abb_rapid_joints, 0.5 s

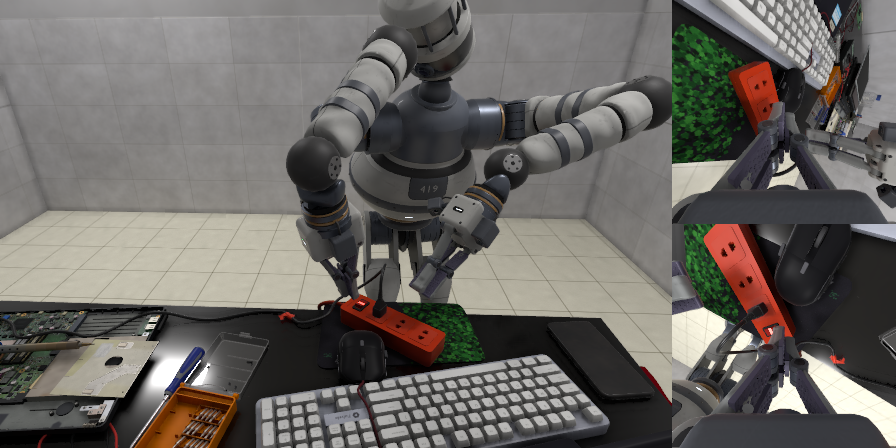R joints 154 -17 -35 88 44 -78 -58, 427 -241 96, -21 20 -96, 31 -92 -26, 0. L joints 133 17 68 109 -115 -29 142, 448 -119 104, 37 -65 -67, 32 -58 75, 0. Torso joints 379. Camera 974 -309 479, -89 9 -44, 10 99 -1
T_ROB_R: MoveAbsJ [154.0,-17.2,-35.3,88.4,44.1,-78.2,-58.3], vmax, fine, tool0;
T_ROB_R: g_MoveTo 0.0;
T_ROB_L: MoveAbsJ [133.0,17.2,67.5,109.0,-114.9,-29.4,142.2], vmax, fine, tool0;
T_ROB_L: g_MoveTo 0.0;
Set_torso [378.9];

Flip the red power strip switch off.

T_ROB_R: MoveAbsJ [154.2,-16.4,-34.1,88.6,43.7,-77.0,-58.3], vmax, fine, tool0;
T_ROB_L: MoveAbsJ [130.6,17.9,68.6,109.5,-120.8,-30.1,146.1], vmax, fine, tool0;
T_ROB_L: g_MoveTo 0.9;
